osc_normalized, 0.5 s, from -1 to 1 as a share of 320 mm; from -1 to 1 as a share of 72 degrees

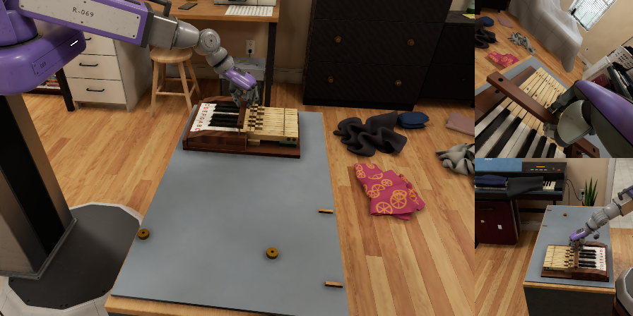R 602 235 117, 0 0 -100, 100 2 0, 14, tips 15 32 122, 23 61 123, 7 61 123, -8 28 65, -17 31 56. Base. Camera 699 -758 663, -9 79 -61, 99 12 0

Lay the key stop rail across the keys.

[-0.004, -0.004, -0.014, 0.011, -0.009, -0.011, 1.00, 0.000, 0.000, 0.000, 0.000, 0.000, 0.000, 0.000, 0.000, 0.000, 0.000, 0.000, 0.000, 0.000, 0.000, 0.000, 0.000, 0.000, 0.000]
